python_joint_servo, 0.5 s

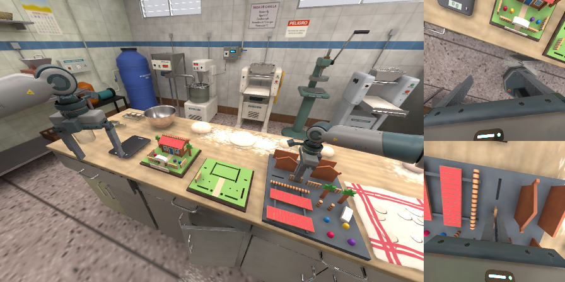R joints 97 66 -108 100 -89 78 -30, 569 -463 50, -1 0 -100, 89 -45 0, 6. L joints 105 57 -88 102 -79 102 -133, 575 365 252, 0 0 -100, 0 -100 0, 128. Torso joints 752. Base. Camera 144 -8 594, 81 -7 -58, -9 -100 0
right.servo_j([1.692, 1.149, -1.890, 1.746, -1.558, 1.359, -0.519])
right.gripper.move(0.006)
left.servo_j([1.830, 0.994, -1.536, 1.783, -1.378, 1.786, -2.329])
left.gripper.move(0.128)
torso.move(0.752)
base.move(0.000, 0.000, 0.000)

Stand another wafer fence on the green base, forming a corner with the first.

right.servo_j([1.780, 1.082, -1.868, 1.838, -1.505, 1.439, -0.369])
right.gripper.move(0.000)
left.servo_j([1.830, 0.993, -1.536, 1.781, -1.378, 1.786, -2.331])
